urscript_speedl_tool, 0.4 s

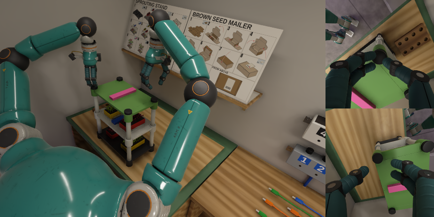R -3 369 712, -1 100 0, -82 -1 -57, 39, tips 0 -29 145, 12 28 147, -12 28 146. L -278 428 795, -1 100 0, -10 0 99, 11, tips 0 14 143, 12 -15 145, -12 -15 145. Base. Camera 768, 5 57 82, 100 -8 0

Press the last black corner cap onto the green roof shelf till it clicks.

speedl(in_tool([0.000, 0.000, 0.000, 0.00, 0.00, 0.00]), a=5) # right
rq_move(176) # right
set_thumb([0.000, 0.000, 0.000]) # right
set_index([0.000, 0.000, 0.000]) # right
set_middle([0.000, 0.000, 0.000]) # right
speedl(in_tool([0.002, 0.001, 0.011, 0.00, 0.00, 0.00]), a=5) # left
rq_move(187) # left
set_thumb([0.000, 0.008, 0.002]) # left
set_index([0.000, -0.007, 0.002]) # left
set_middle([0.000, -0.006, 0.001]) # left
set_base([0.000, 0.000, 0.000])
